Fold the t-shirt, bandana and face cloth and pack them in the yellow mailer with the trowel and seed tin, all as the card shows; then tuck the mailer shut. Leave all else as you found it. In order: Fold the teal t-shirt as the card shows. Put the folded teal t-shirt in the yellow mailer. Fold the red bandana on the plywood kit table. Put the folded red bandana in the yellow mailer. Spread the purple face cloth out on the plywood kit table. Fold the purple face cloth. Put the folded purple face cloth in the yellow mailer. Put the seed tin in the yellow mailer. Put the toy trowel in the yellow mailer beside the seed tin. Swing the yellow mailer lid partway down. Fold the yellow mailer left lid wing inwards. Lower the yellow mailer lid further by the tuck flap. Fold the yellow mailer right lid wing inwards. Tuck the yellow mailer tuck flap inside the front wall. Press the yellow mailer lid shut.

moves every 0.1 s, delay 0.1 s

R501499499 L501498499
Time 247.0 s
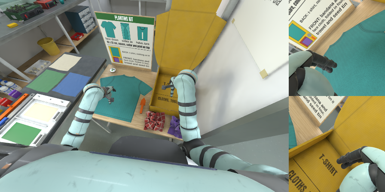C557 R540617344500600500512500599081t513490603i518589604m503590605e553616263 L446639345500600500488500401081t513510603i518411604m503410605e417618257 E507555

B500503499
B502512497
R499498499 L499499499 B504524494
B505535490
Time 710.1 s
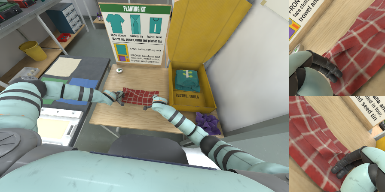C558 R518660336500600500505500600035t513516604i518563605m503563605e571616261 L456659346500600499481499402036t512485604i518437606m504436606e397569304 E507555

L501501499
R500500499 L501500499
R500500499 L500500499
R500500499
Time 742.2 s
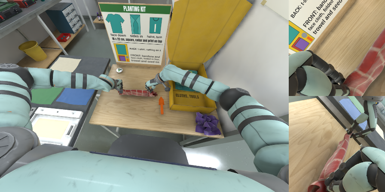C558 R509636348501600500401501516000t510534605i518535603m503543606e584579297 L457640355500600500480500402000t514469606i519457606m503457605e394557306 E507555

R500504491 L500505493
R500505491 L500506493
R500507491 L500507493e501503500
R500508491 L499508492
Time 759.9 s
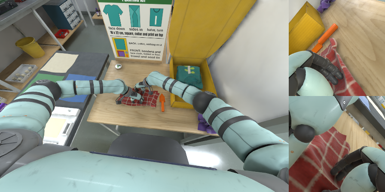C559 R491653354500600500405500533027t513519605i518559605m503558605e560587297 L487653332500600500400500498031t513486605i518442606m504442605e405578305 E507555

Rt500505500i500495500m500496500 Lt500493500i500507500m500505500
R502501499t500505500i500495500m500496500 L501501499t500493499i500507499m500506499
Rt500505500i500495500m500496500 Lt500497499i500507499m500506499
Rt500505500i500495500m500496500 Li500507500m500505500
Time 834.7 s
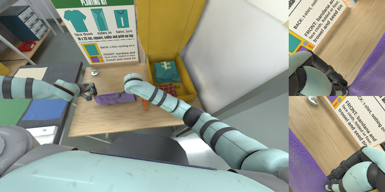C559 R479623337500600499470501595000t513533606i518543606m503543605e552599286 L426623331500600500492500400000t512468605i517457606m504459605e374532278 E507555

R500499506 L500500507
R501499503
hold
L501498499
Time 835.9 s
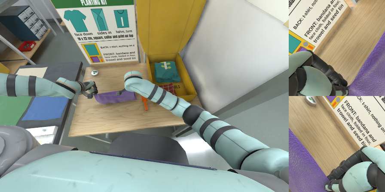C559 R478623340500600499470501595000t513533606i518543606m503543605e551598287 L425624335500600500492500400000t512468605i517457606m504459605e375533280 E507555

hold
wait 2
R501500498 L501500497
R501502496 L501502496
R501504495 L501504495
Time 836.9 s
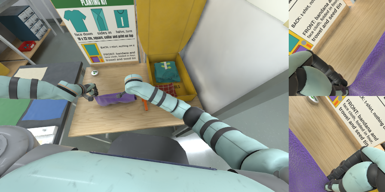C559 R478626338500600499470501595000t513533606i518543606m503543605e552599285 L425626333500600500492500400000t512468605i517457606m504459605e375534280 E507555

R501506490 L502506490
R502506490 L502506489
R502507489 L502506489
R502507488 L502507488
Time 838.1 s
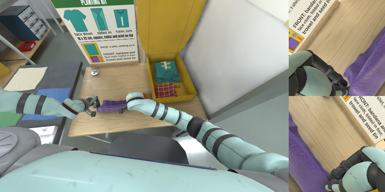C559 R480638323500600499470501595000t513533606i518543606m503543605e557607277 L427639318500600500492500400000t512468605i517457606m504459605e374542281 E507555

R502510488 L502510487
R502510488 L501510488
R502509489 L501509489
R501509489 L502508489
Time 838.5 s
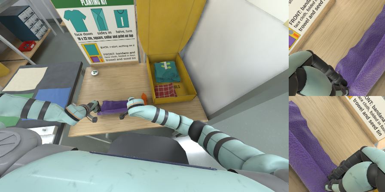C559 R480643319500600499470501595000t513533606i518543606m503543605e558610273 L427643314500600500492500400000t512468605i517457606m504459605e374547281 E507555

R501508490 L502508490
R502507490 L502507490
R502507490e503502498 L502506490
R502506491 L502505491
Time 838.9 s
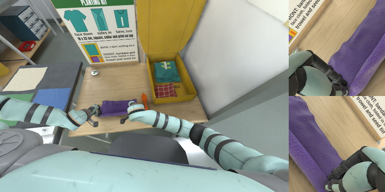C559 R481648314500600499470501595000t513533606i518543606m503543605e559612270 L428648309500600500492500400000t512468605i517457606m504459605e374551281 E507555

R502504492 L501504492
R501503492 L501504492
R501503493 L502503492
R501503493 L501502493
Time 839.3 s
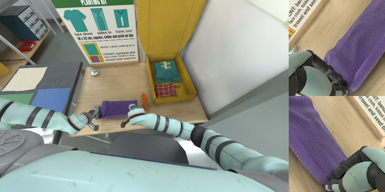C559 R481650311500600499470501595000t513533606i518543606m503543605e560612269 L428651306500600500492500400000t512468605i517457606m504459605e374554281 E507555

R501502494 L501501495
L501500497
R501499499
hold
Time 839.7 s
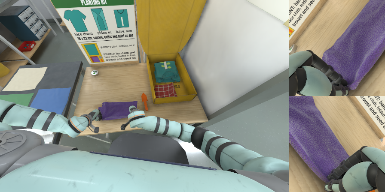C559 R481652309500600499470501595000t513533606i518543606m503543605e561613268 L428652304500600500492500400000t512468605i517457606m504459605e374555280 E507555

hold
R501499498 L501499497
R501499496 L501499495
R502499495 L501499493
R502499494 L501499492
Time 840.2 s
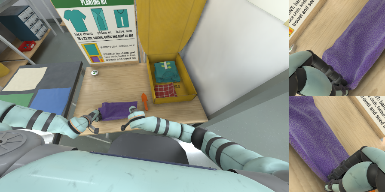C559 R481652308500600499470501595000t513533606i518543606m503543605e561613267 L428652302500600500492500400000t512468605i517457606m504459605e374555280 E507555

R501499493 L501499492e500500501
R501499493 L501499492
R502499494 L501499493
R502499496 L501499495
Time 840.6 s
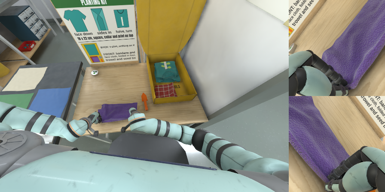C559 R482652306500600499470501595000t513533606i518543606m503543605e561614266 L428652299500600500492500400000t512468605i517457606m504459605e374556280 E507555

L501499497
hold
hold
R500495500 L500495501
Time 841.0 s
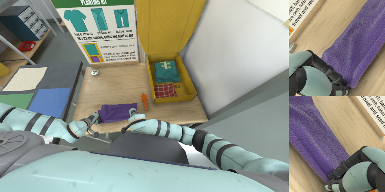C559 R482652305500600499470501595000t513533606i518543606m503543605e562614265 L429652299500600500492500400000t512468605i517457606m504459605e374556279 E507555

R500491501 L500491502
R500488503 L501489504
R500487504 L501488505
R500486505e497497507 L500486507
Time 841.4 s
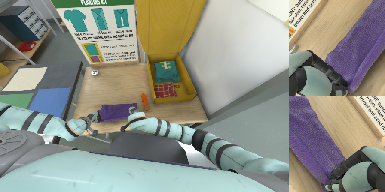C559 R482648306500600499470501595000t513533606i518543606m503542605e561614265 L428649300500600500492500400000t512468605i517457606m504459605e374554279 E507555

R499484507 L500484508
R499483508 L500483510
R500483509 L500483511
R500482512 L500482512
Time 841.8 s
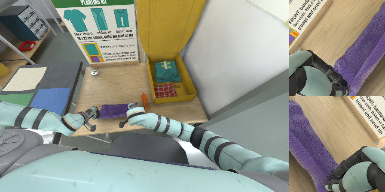C559 R481642310500600499470501595000t513533606i518543606m503542605e559613268 L428642304500600500492500400000t512468605i517457606m504459605e373548278 E507555

R499481514 L499481514
R499481515 L499481515
R499482517 L499481516
R499483518e494490514 L499482518
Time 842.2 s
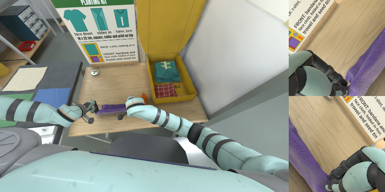C559 R480634317500600499470501595000t513533606i518543606m503542605e556611271 L427634311500600500492500400000t512468605i517457606m504459605e372541276 E507555

R499483518e495489515 L499484519
R499484519 L499484519
R499485519 L499484520
R499486519 L499486520
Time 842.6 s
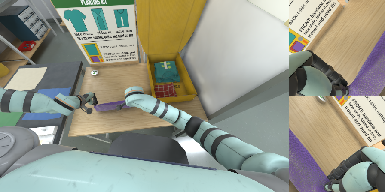C559 R480627326500600499470501595000t513533606i518543606m503542605e554607277 L427628320500600500492500400000t512468605i517457606m504459605e372536275 E507555

R499488520 L499488519
R499491519 L498491519e504493507
R499494518 L499494519e504495509
R499497517 L499496518
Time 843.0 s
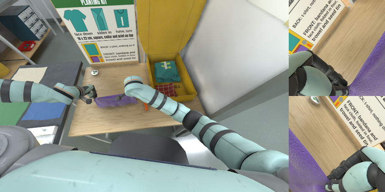C559 R479624334500600499470501595000t513533606i518543606m503542605e551602283 L426624328500600500492500400000t512468605i517457606m504459605e374533277 E507555

R499498515 L499498515
R499499513 L499499513
R500499512 L500499512
R500499510e501491510 L500499510
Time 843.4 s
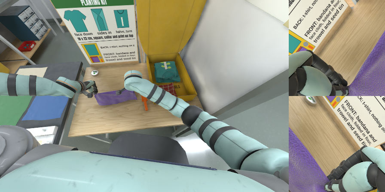C559 R478624341500600499470501595000t513533606i518543606m503542605e550598286 L425624336500600500492500400000t512468605i517457606m504459605e375533280 E507555

R500499508e502490511 L500499508
R501499504 L501499504
hold
hold
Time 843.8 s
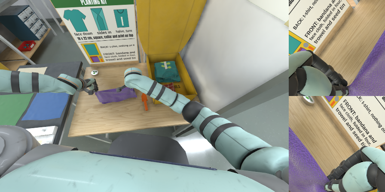C559 R478624345500600499470501595000t513533606i518543606m503542605e551595289 L425624339500600500492500400000t512468605i517457606m504459605e376533282 E507555

hold
hold
hold
R501501498 L501501498
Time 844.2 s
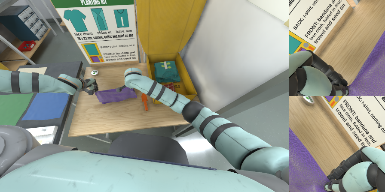C559 R478624345500600499470501595000t513533606i518543606m503542605e551595290 L425624339500600500492500400000t512468605i517457606m504459605e376533282 E507555

R501504495 L501504495
R501505493 L501505493
R502506491 L501506491
R502506489 L502506490
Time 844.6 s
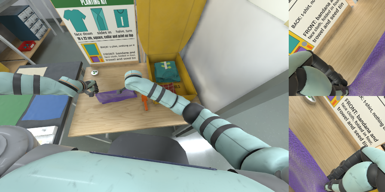C559 R478626343500600499470501595000t513533606i518543606m503542605e551596288 L425626338500600500492500400000t512468605i517457606m504459605e376534282 E507555

R502505488 L502505488
R502505486 L502504485
R502504484 L502503483
R502503483 L502503483
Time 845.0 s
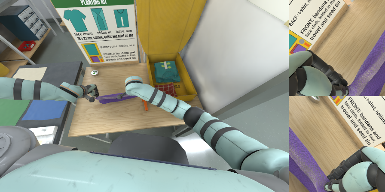C559 R479629337500600499470501595000t513533606i518543606m503542605e553599285 L425629332500600500492500400000t512468605i517457606m504459605e375536281 E507555

R502502483 L503503484
R502502484 L503502484
R503502485 L502502485
R503502486e504504496 L502502486
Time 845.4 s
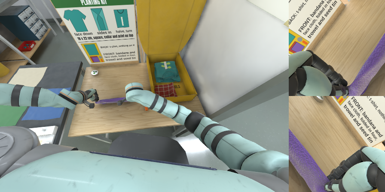C559 R479631331500600499470501595000t513533606i518543606m503542605e554603282 L426631325500600500492500400000t512468605i517457606m504459605e374537279 E507555

R502502488 L502501488
R501501490 L502500490
R501500492 L501500492
hold
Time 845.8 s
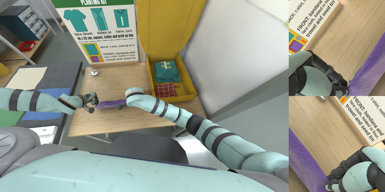C559 R480632326500600499470501595000t513533606i518543606m503542605e555605279 L427632321500600500492500400000t512468605i517457606m504459605e373538278 E507555

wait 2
R501498499
R501499498 L501499498
R501500495 L501500495
R501501493 L502501493
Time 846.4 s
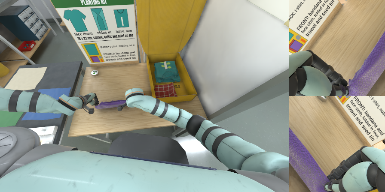C559 R480632325500600499470501595000t513533606i518543606m503542605e556606279 L427632320500600500492500400000t512468605i517457606m504459605e373539278 E507555

R502502492 L502501492
R502503491 L502503491
R502504490 L501504490
R502505489 L501505489e501503503
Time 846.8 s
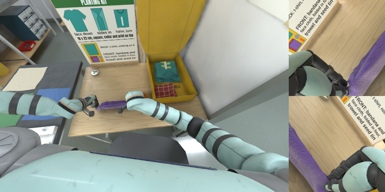C559 R480634322500600499470501595000t513533606i518543606m503542605e556607277 L427634317500600500492500400000t512468605i517457606m504459605e373540277 E507555

R502506488 L502506488
R502508488 L503507488
R502509489 L502508488
R501509488 L501509489
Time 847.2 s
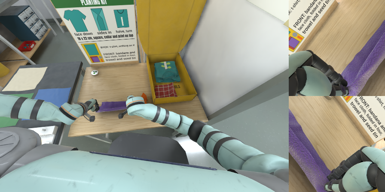C559 R480637318500600499470501595000t513533606i518543606m503542605e558610274 L427637312500600500492500400000t512468605i517457606m504459605e373542278 E507555

R501510488 L502510488
R502511489 L502511488
R502511489 L502511489
R502510489 L502510490
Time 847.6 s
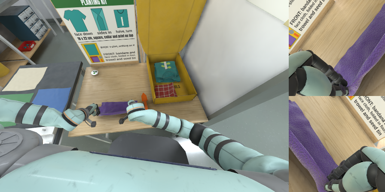C559 R481643313500600499470501595000t513533606i518543606m503542605e559612270 L428643308500600500492500400000t512468605i517457606m504459605e373547279 E507555

R502510491e504501498 L501510490
R502510491 L502509491
R501508491 L502508492
R501507491 L501507491
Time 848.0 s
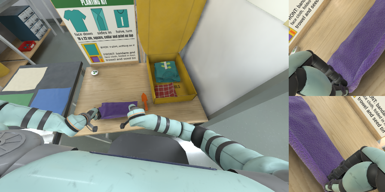C559 R481648309500600499470501595000t513533606i518543606m503542605e561613268 L428648304500600500492500400000t512468605i517457606m504459605e373552279 E507555

R502506492 L501505492
R502504493 L501504493
R501503494 L502503494
R501502495 L502501495
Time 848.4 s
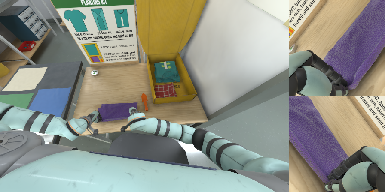C559 R482651306500600499470501595000t513533606i518543606m503542605e562614266 L428651301500600500492500400000t512468605i517457606m504459605e374555279 E507555

L501500497
hold
hold
L500498498
R501498498t500508497i500496499m500502500 Lt501494498i500502499m499497500
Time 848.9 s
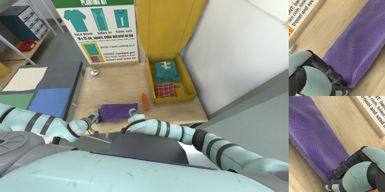C559 R482652305500600499470501595000t513533606i518543606m503542605e562614266 L429652299500600500492500400000t512468605i517457606m504459605e374556279 E507555

R501498496t500493499i500510501m500513501 L501499497t501507500i501489501m499487501
R501499496t500482499i500519500m500520501 L501499496t500518500i500481501m500479501
R501499496t500479499i499521499m501516500 L501498496t500519500i500479499m500483500
R502499496t500485499m500512499 L501498496m500487500
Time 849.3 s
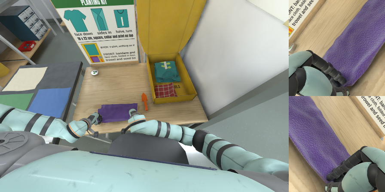C559 R482652304500600499470501595012t513527605i518551608m503553606e562615265 L429652299500600500492500400013t513474605i518449607m503447606e374557278 E507555

R502499496 L501499495i500493499
R502498495t500498500m500504500 L500499495m500496500
R502497494 L500497495
R502497495 L501496494
